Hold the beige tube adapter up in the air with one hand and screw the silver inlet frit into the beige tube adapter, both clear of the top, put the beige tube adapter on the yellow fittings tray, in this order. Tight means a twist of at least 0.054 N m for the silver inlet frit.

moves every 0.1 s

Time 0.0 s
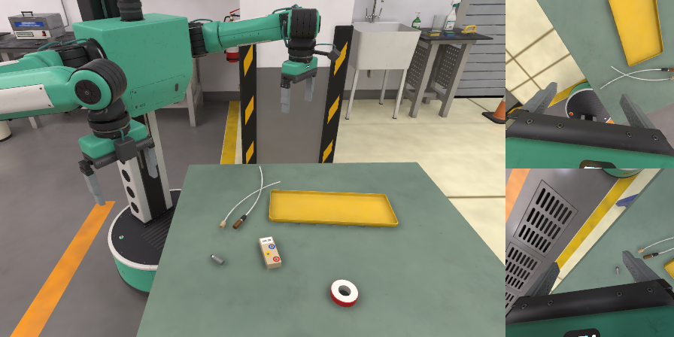C533 R434595381501600500564500577110e342553390 L531587465500600500435501424110e536544558

R500499501500500500460 L500499502500500500460
R501500501500503500460 L498499501499497501460
R503502501500508500460 L497499499499493502460
R508505500500517500460 L494499496499486504460
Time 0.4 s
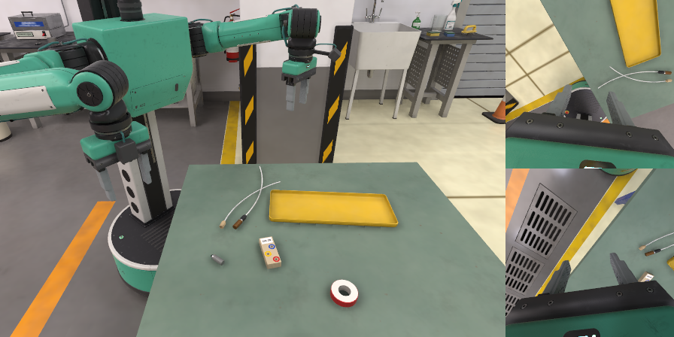C533 R435596380501600500571500570057e342553390 L530587465498600500442498419051e536544558

R513509499500526500465 L490498492498477506468
R517513499499535500500 L488498489497470508500
R519515499499541500500 L486497488497465510500
R520516499500544500500e521500498 L484496487499462512500
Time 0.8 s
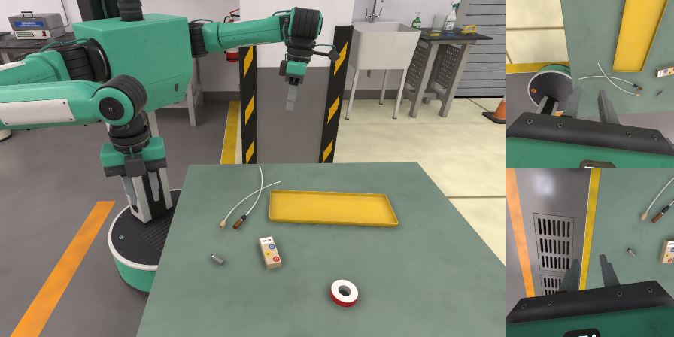C533 R443603379500600500598500522033e349555389 L524586459487599493487491401029e536546556

R520516498500545500500 L484497487501462513500
R521516498499545500500 L484497487502462514500
R521517498499545500500 L484496486503462515500e499503496
R521516498500545500500 L484496487504463515500e499502496
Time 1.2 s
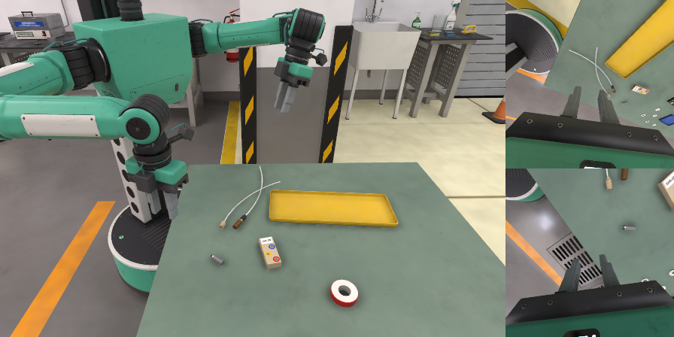C533 R452611377500600500589500454033e359555388 L517585453472595485546499411029e536547554

R521515498500545499500 L484496487506463516500e499504496
R520516498499545500500 L485496487507464517500e499505495
R520517498499545500500 L485495487508465518500e498502493
R521517498499545500500 L485496487510466519500
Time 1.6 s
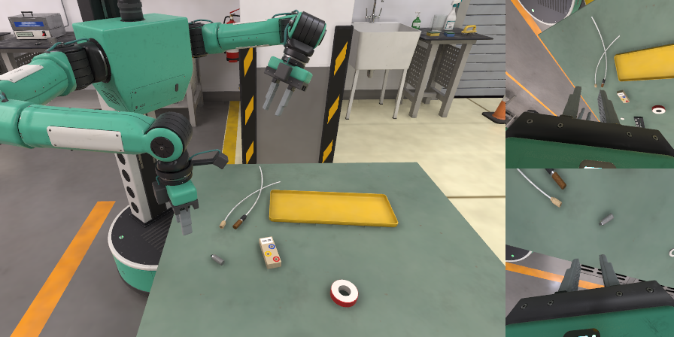C533 R462619376500600500538500407033e368558388 L510584446458588477582526450029e535548552

R520516498499545500500 L484496487511466519500
R521515498499545500500 L484496487512467520500
R520516498499545500500e526507504 L484495487513468521500
R519515499499541500500e524504504 L485495487514469521500
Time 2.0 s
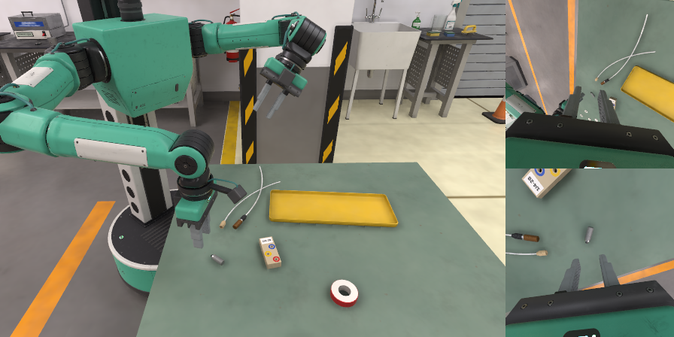C533 R470625374499600500478500402033e379562390 L504582440448580470584553495029e534549550

R517512499499536499500 L485495487515470522500
R512509499499527500500 L485496487517471523500
R507505499499517500500 L485495487518473523500
R503502501499508500500 L484495487518475523500
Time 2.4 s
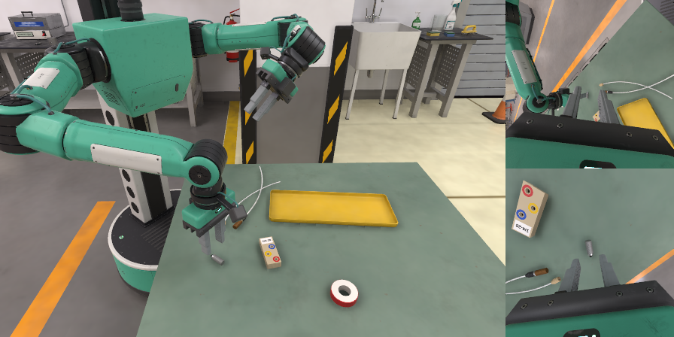C533 R476630373500600500439500421033e385563391 L496580433436567463548573550029e534550547

R500500501500503499500 L485495488518476523500
L489496491515481519500
L492497494511487514500
L495497497507492509500
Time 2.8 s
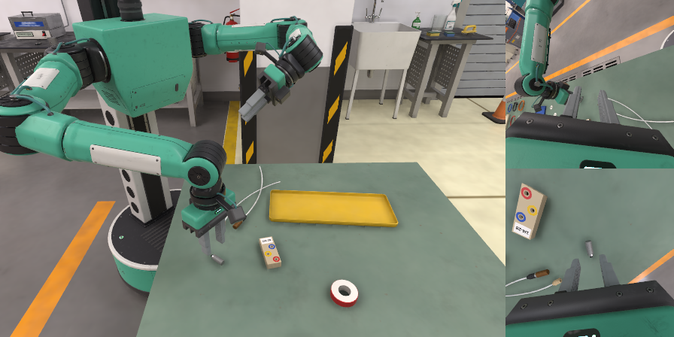C533 R476630373500600500438500422033e385563391 L492579429429558459513567573029e533551545

L497498499503497504500
hold
L499499502500500500500
L500499502
hold
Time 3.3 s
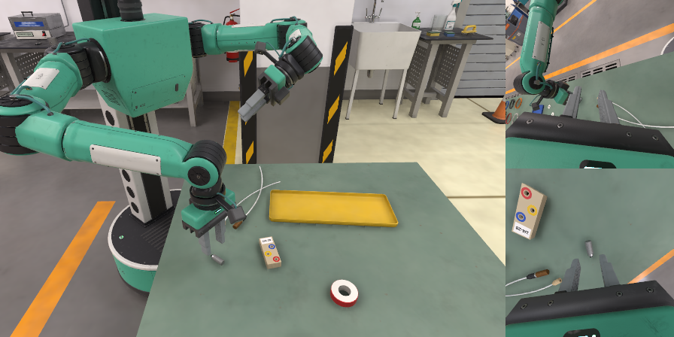C533 R476630373500600500438500422033e385563391 L491579429429557459511566574029e533551545

hold
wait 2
R500497502 L499498503
hold
hold
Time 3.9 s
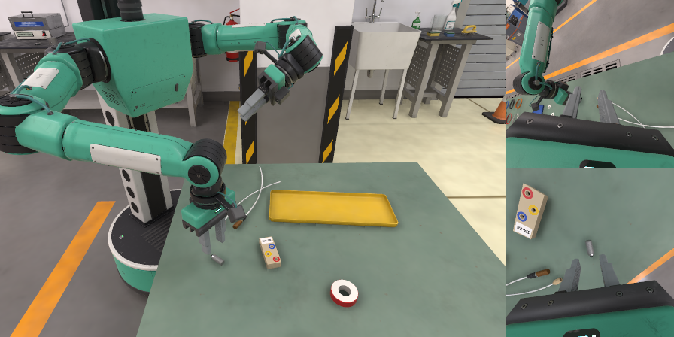C533 R476630373500600500438500422033e385563391 L491579429429557459511566574029e533551545

R499499502
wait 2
R500501500
R500505500500499501500
R500511499
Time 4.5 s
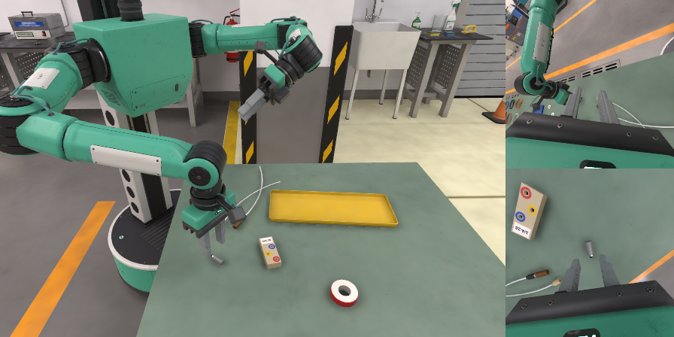C533 R476631373500600500438500421033e385564391 L491579429429557459511566574029e533551545

R500515499
R500516500
R500515501
R500510502
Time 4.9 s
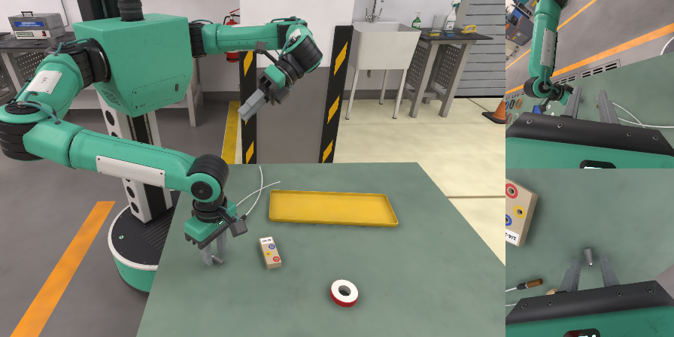C533 R476639372499600500438500421033e387567392 L491579429429557459511566574029e533551545

R500505502
hold
R500500501499500500476
R500499501
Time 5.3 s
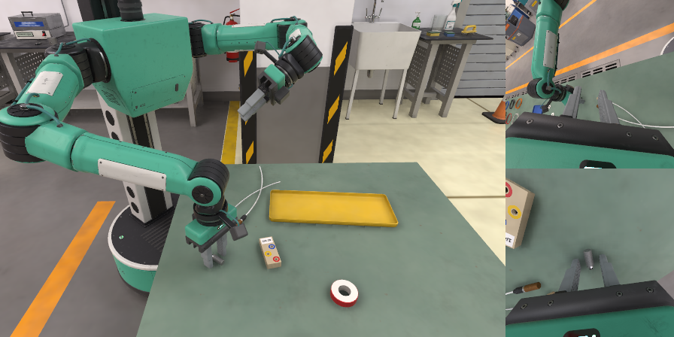C533 R477640373499600500438500421032e387568392 L491579429429557459511566574029e533551545

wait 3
R499499501500500500497
R499499501500500500497
R499499501500500500497
R500499501500500500497
R500497501500500500497
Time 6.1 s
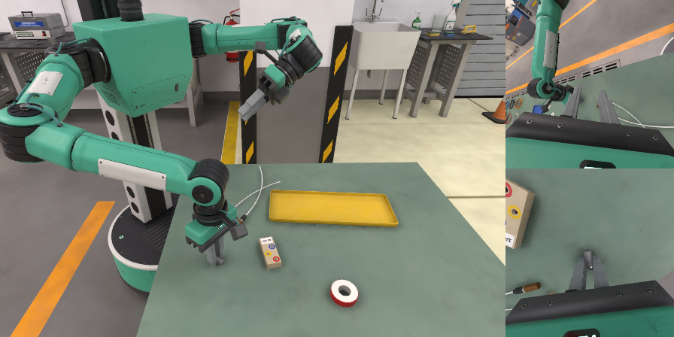C533 R476640373499600500438500421012e387568392 L491579429429557459511566574029e533551545

R500491501500500500497 L499499501502498501500
R500483502500499500497 L499499502505496503500
R500469507500499500497 L499498502509492506500
R500458512500497500497 L500499502513489508500
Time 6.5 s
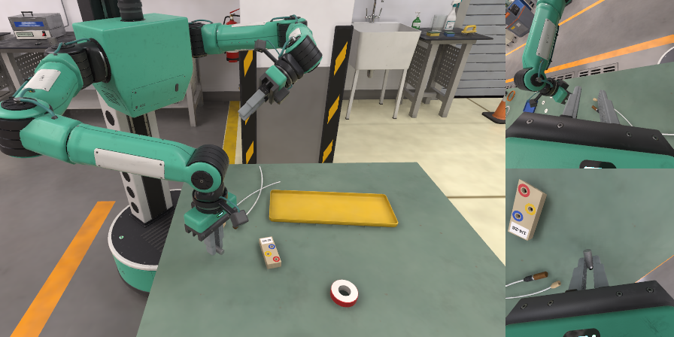C533 R477630374500600500440500420012e386565391 L491579429429557459499558582029e533550545

R500457522500492499497 L500499502516487509500
R501461530501485497497 L500499501518485511500
R503465537503478495497 L500499501519485511500
R504468541504473492497 L499499501519485511500
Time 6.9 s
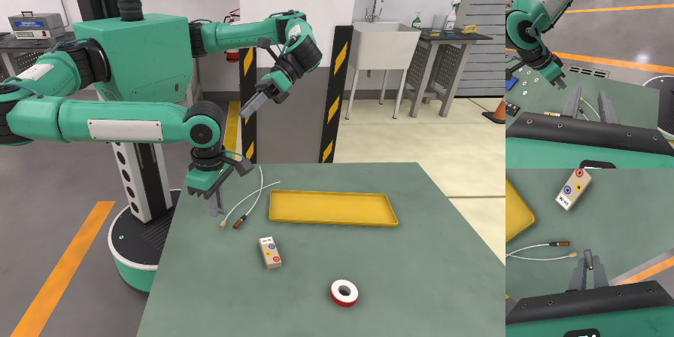C533 R478614388505600503463504407012e382558390 L491579429429558459472531591029e532546545

R504468543504471488505 L499499501519485511500
R505468544504470484500e484497497 L500499502519485511500
R505468544504470483500e487498498 L500499502518485512500
R505468544502470482500e488501498 L500499502518485512500e497490499
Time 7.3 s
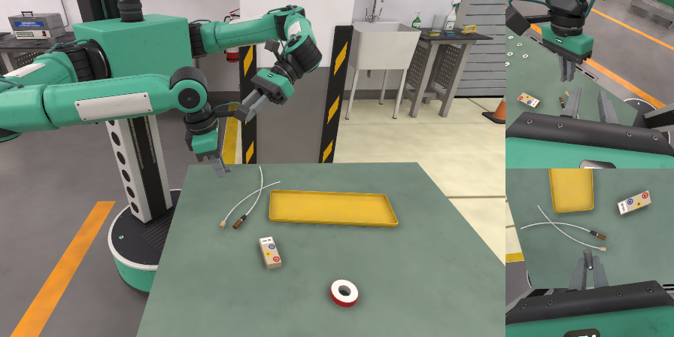C533 R480600407525596513511511401012e375556389 L491579429429557459449497586029e531542545

R506468543501471481500e489503498 L500499501519485511500
R507469541500474481500 L499498501518485510500
R508474534500481482500 L499500502515488509500
R510478526501487485500 L500499501511491507500
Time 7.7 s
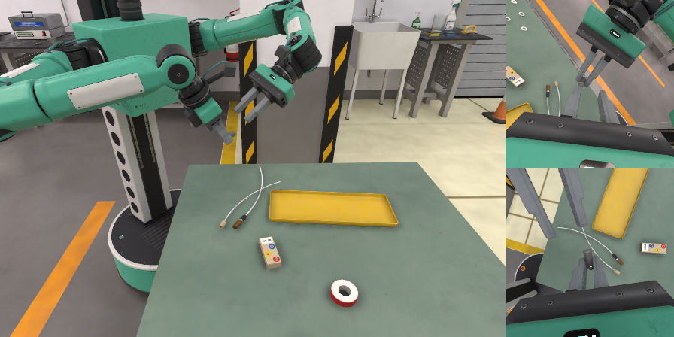C533 R483588423544587524546502411012e371557389 L491579429429557459435468569029e530536545

R509485517502492490500 L500500501506495504500
R508491509502497494500 L500499501503498501500
R505495505 L500499501501499500500
R501497503501500499500
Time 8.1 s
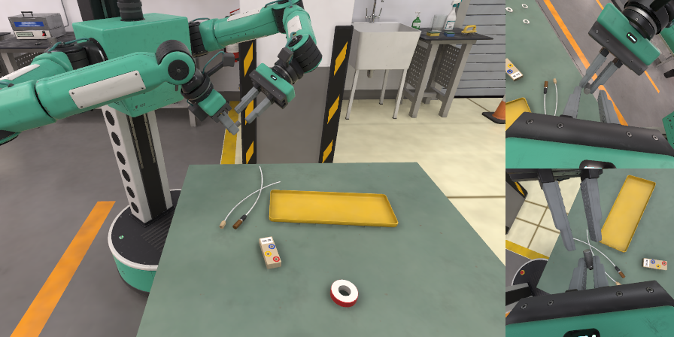C533 R486584427549582528550500413012e371558389 L491579429429557459433464565029e529535545

L499499502
hold
R500500501
hold
hold
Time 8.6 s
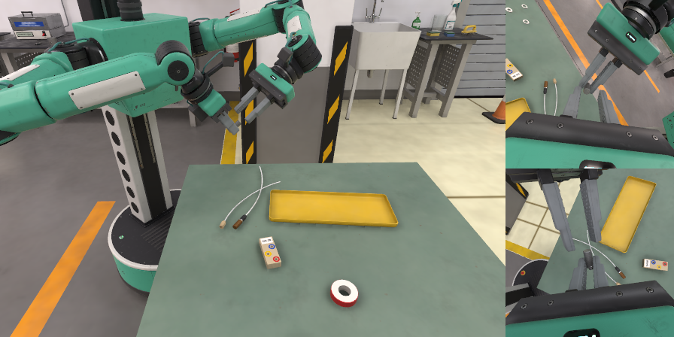C533 R486584426549582529550500413012e371558389 L491579429429557459433464565029e530535545

hold
L498501501
L497504499
L495507497
L493509496
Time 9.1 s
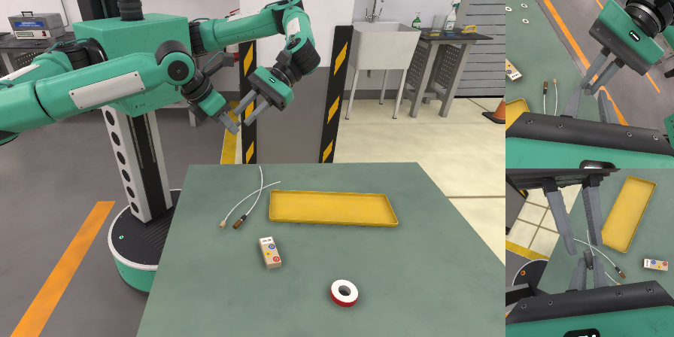C533 R486584427549582529550500413012e371558389 L490580428429557459433464565029e529536544

L494508497
L497505499
hold
L499499501500500500480
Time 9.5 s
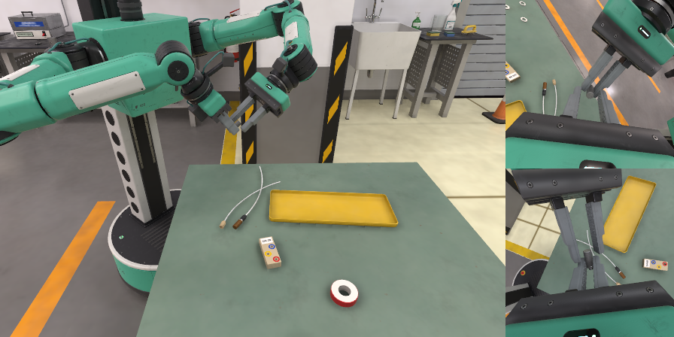C533 R486585426549582529550500413012e371558389 L488584427429557459433464565029e529538542

hold
hold
L500499502500500500497
hold
L500499502500500500497
L500499502500500500497
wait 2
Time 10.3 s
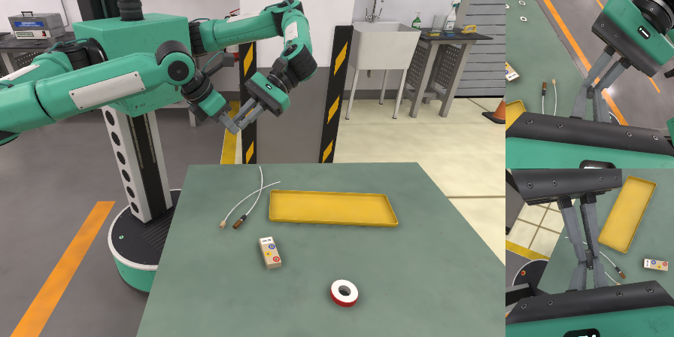C533 R486585427549582529550500413012e371558389 L488583427429557459433464565012e529537542

R499499501500500500522
hold
R500498501
L499499501
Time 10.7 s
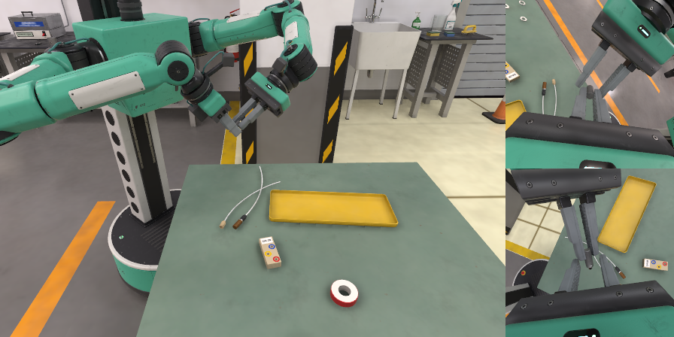C533 R486584426549582529550501413034e371558389 L488584427429558459433464565012e529537542

hold
hold
R498499501 L502499503
R495499499 L507499506
R491499496499502500500 L515499510
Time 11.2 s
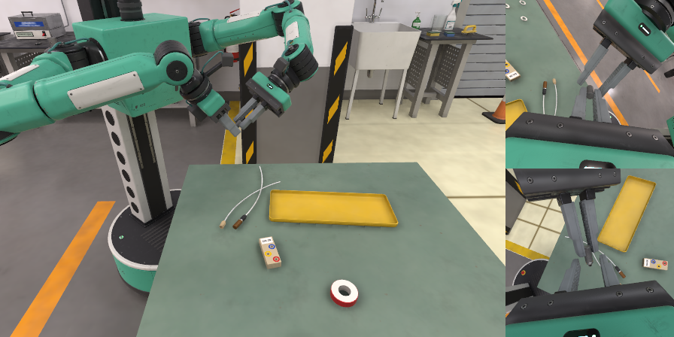C533 R485584426549582529550500413034e370559389 L490584428429558459433464565012e529538543

R487499492499504500500 L524499516
R488499490499511501500 L531499521
R492500488499520502500 L537499525
R497500487499530503500 L537499524
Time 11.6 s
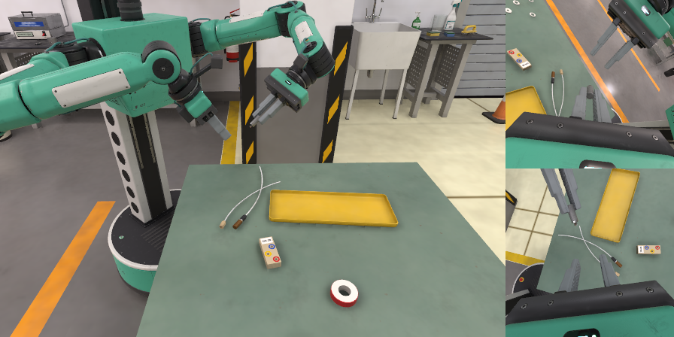C533 R481584422552583521538500408034e364557388 L501583434429557459433464565012e533539551

R500499485499539504500 L532499520
R501499485499543504500e513482502 L522499514
R501499485499544503500 L512499509
R500499485500545503500 L504499505
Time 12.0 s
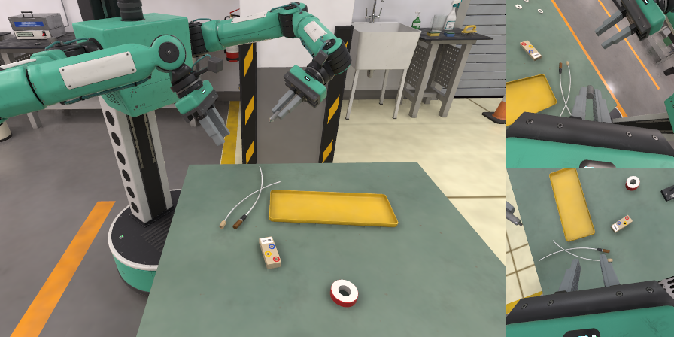C533 R481585414549586485472500404034e368550389 L514583442429557459433464565012e535541556

R498500486500546502500
R498505486500546501489 L500499501
R498514487499546500500e533495507
R496527488499545501500
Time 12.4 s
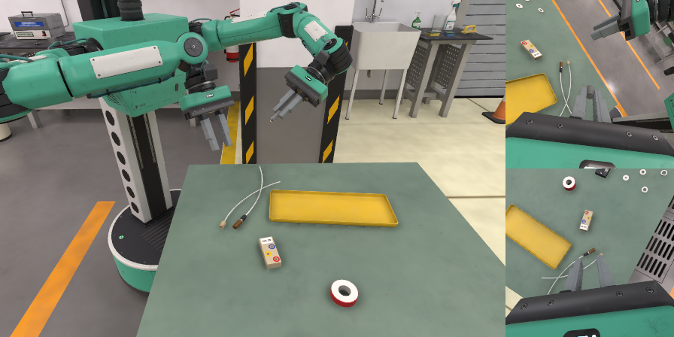C533 R480588407528587458416500445023e381547391 L514583442429558459433464565012e535541556

R496539489499545501500
R496549490499543500500
R495553492499540500500
R495552494499532500500
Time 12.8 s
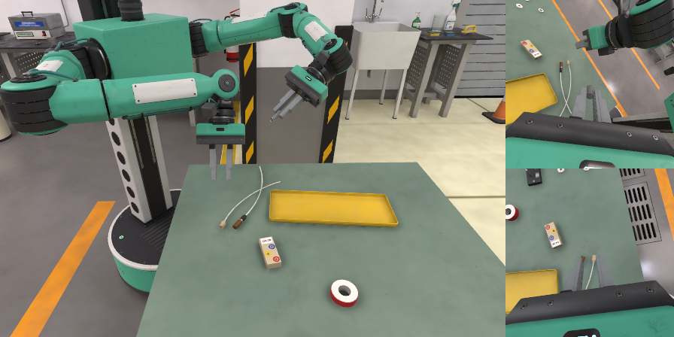C533 R479609402496587450400500508023e395556394 L515583442429558459433464565012e535541556

R497547497500521500500
R498538499500512500500e512518505 L498499501
R499525500e506512503
R499512501e501509501
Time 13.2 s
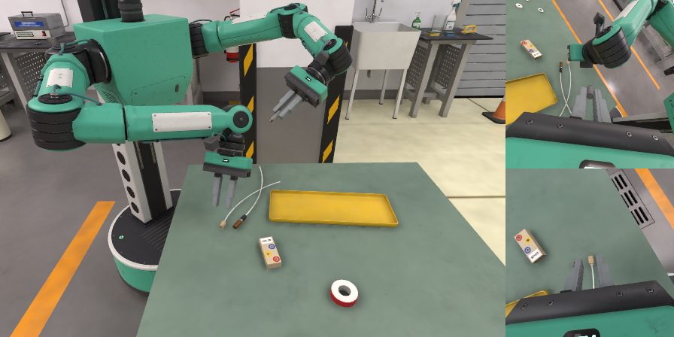C533 R479626401485586452404499529023e400565396 L514584442429557459433464565012e535541556

Re502503501
R499501500
hold
hold
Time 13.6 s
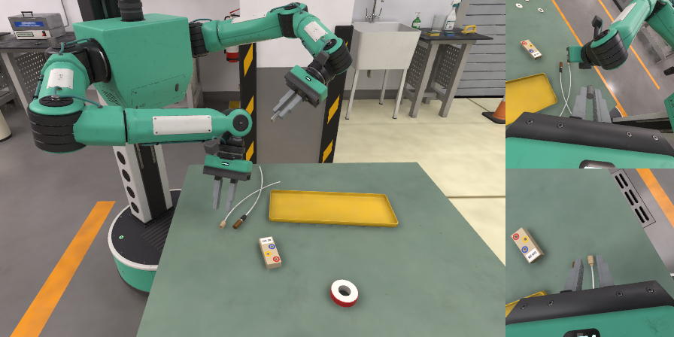C533 R479627401485586452404500529023e400566396 L514584442429557459433464565012e535541556

R499499501
hold
L499499500
hold
hold
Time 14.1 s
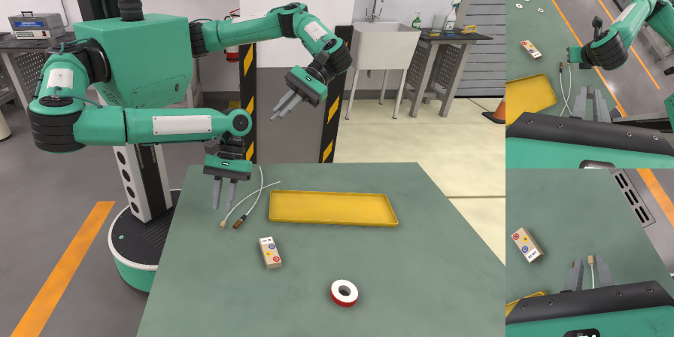C533 R478627401485586452404500529023e400566396 L514583442429557459433464565012e535541556

R498499500
hold
R499500501
R500502500
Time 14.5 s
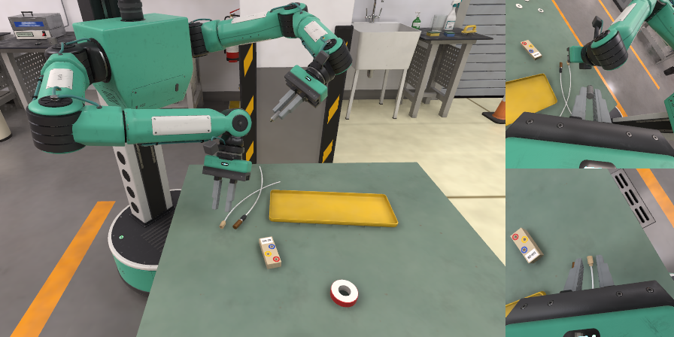C533 R478628401485587452404500529023e400566396 L514583442429557459433464565012e535541556

R500505499 L499499501
R499510498
R498515498500500499500
R499517498
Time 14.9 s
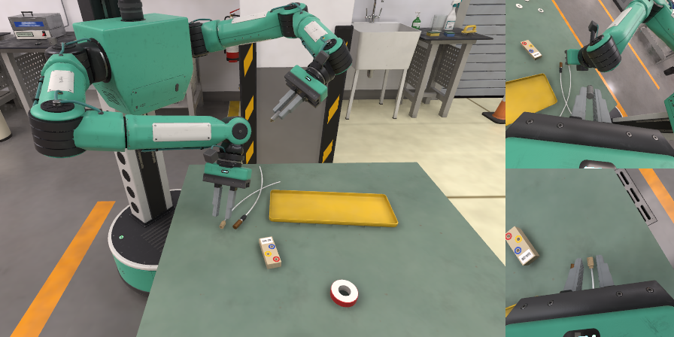C533 R478632400486587452404500529023e399568396 L514583442429557459433464565012e535541556

R499517500
R499512501
R499507501
hold
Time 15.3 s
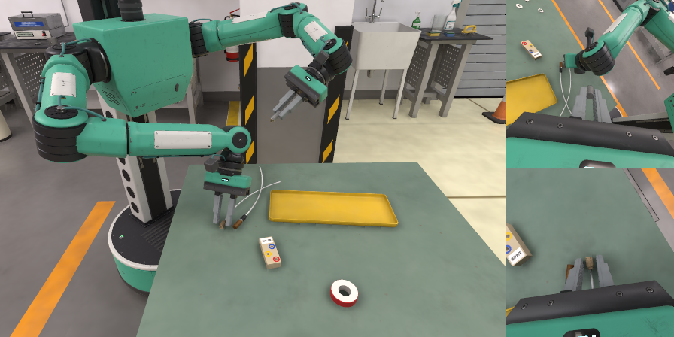C533 R478639400486587452404500529023e400571396 L514583442429557459433464565012e535541556

R499500500500500500477
hold
hold
hold
hold
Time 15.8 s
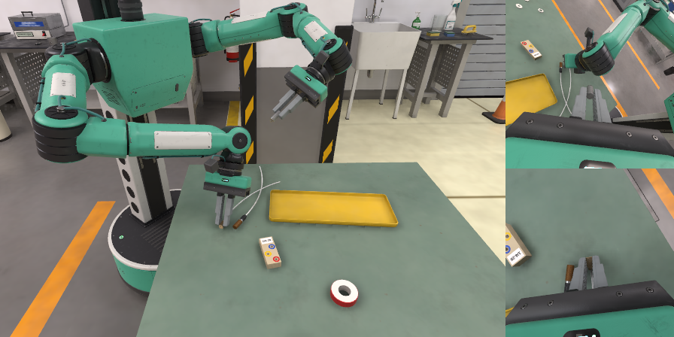C533 R478639399486587452404500529010e400571396 L514583442429557459433464565012e535541556

hold
R499497501
R498494500
R495491498
R491490495
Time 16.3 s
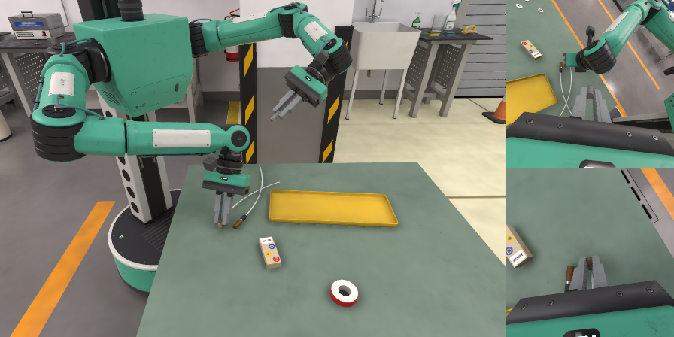C533 R477636399486587452404500529010e398570396 L514583442429557459433464565012e535541556

R486493493
R482496490
R481498489
R481497489
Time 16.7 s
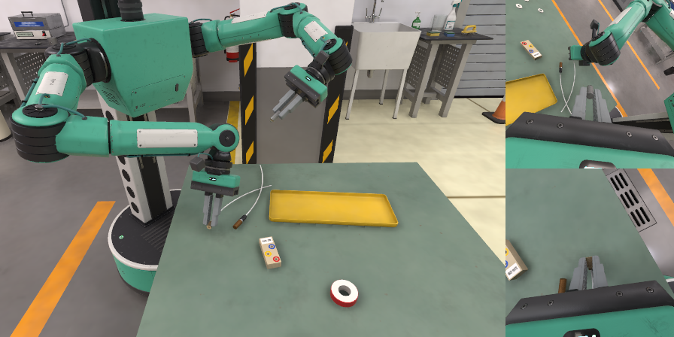C533 R471635395486587452404500529010e391569393 L514583442429557459433464565012e535541556

R482492490
R484485491
R487472493e488483496
R491460495e491479497
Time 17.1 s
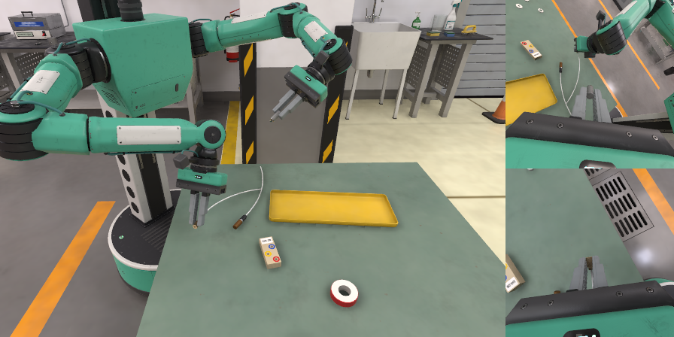C533 R463628390486587452404501529010e383565391 L514584442429558459433464565012e535541556

R496458498500498501500
R499465500500493501500
R501477501500486500500
R502488500500479500500
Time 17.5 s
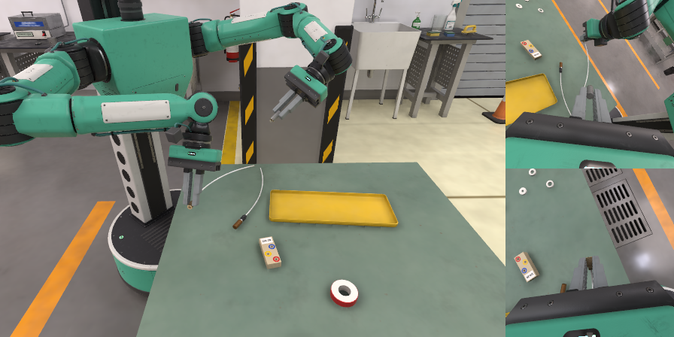C533 R462613390491587451402500517010e379558390 L514584442429557459433464565012e535541556

R503495500500471500500
R504499501501466499500
R504499501501465499500e472499497
R504499502500464499500e472500498
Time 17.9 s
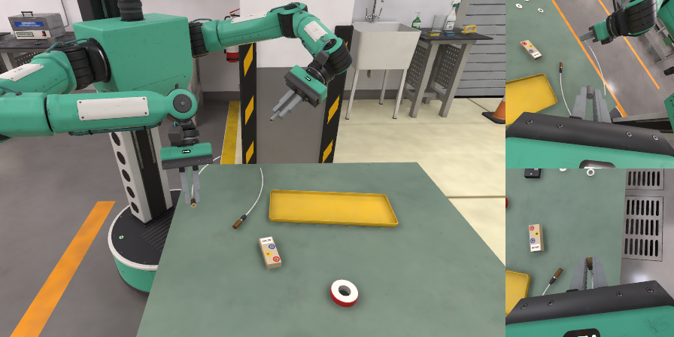C533 R464612390515587453405500469010e367557388 L514583442429558459433464565012e535541556

R504499503500464500500e470501498
R503499504501464500500e474501500
R504498506501464500500
R504495509501464499500
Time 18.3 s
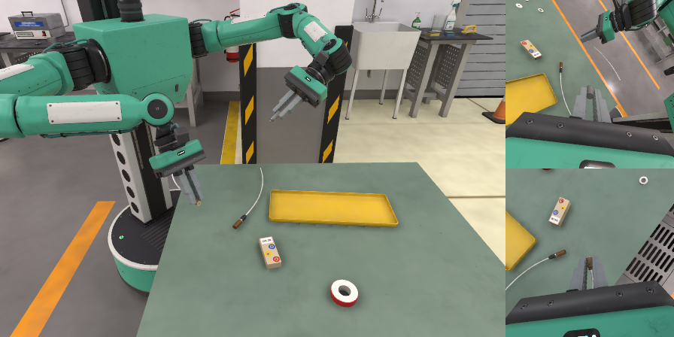C533 R466612391538587468436500423010e355557388 L514584442429558459433464565012e535541556

R505490516501464499500 L499498501
R506486524501464498500 L497499500
R509480531502464493500e491498501 L492500497
R511475537504464488500 L485500493
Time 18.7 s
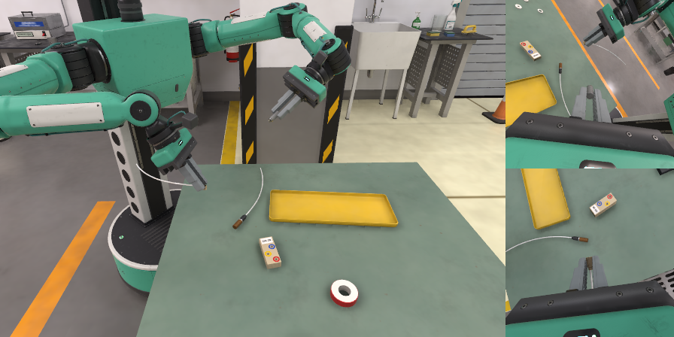C533 R469606401553585495486503401010e348557389 L513583441429558460433464565012e535541555

R512472539505464481500 L477499488
R512472539506466476500 L471499484
R513473535506471474500 L467499481
R513475528506478475500 L466499482
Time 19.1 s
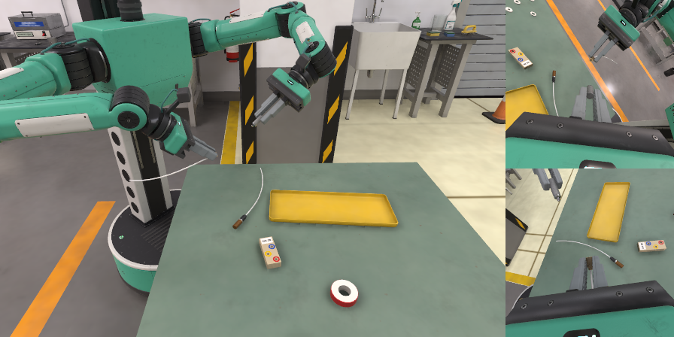C533 R475594417571563532537504407010e343563390 L500584434429558460433464565012e532540549

R512480520506487480500 L470499484
R510486514505494485500 L475499487
R506492509503498492500 L483498492
R503496505501499497500 L490498496
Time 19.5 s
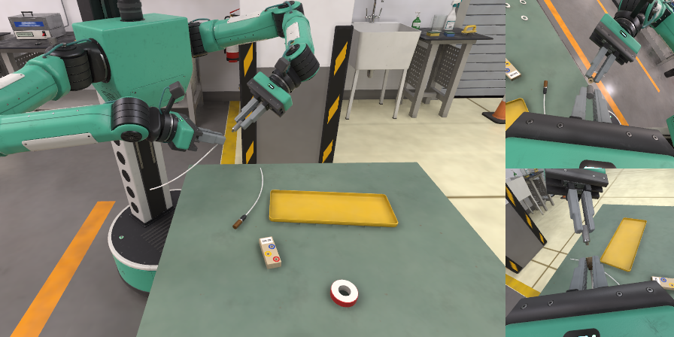C533 R479588423579543544549500413010e343570390 L489584427429558460433464565012e529538543

L496499499
hold
R500499502
hold
L499498502
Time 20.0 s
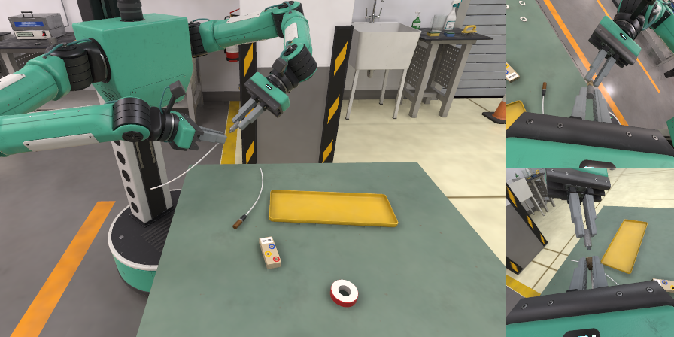C533 R480588423579542545550500413010e344570390 L488584427429558459433464565012e529538542

hold
hold
R501499502
hold
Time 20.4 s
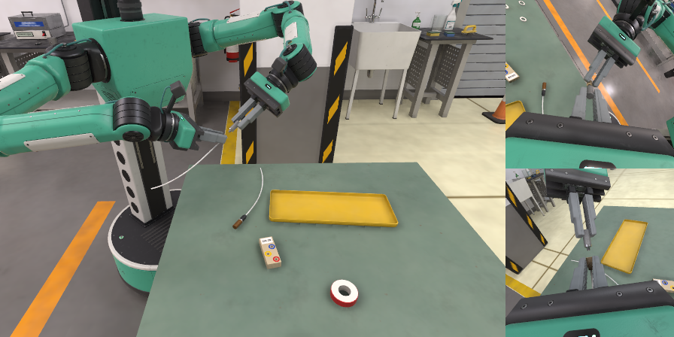C533 R480588423579543545550500413010e344570390 L488583427429558459433464565012e529538542

hold
hold
L499500501
L499501501500500499500
L498503501
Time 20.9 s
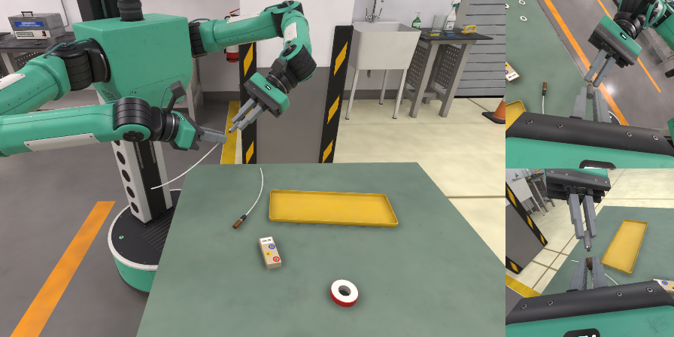C533 R480588423579543545550500413010e344570390 L488584427429558459433464565012e529538542

L497503501501500499500
L497502501
L498501501
L498501501
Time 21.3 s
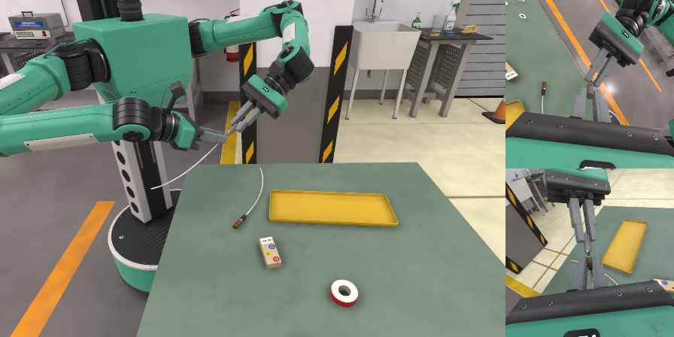C533 R480588423579543545550500413010e344570390 L487585426430559460433464565012e529538541

L497501500
L497501500
L498501500497503499500
L499500501484514491500
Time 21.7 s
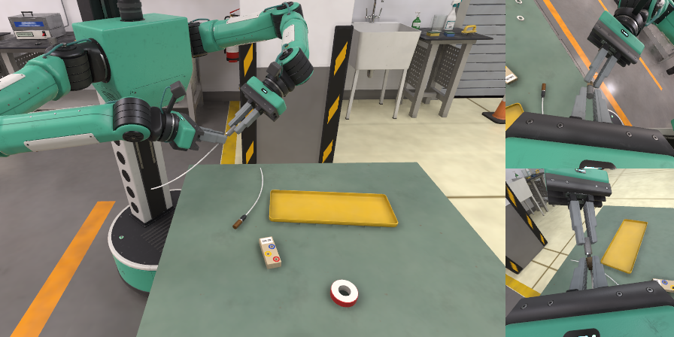C533 R480588423579543545550500413010e344570390 L486586426429559461435469570012e528539540

R500498502 L499500502470525482500
L500500502463530478500e504518500
L500500502462532478500
L499500502462532478500
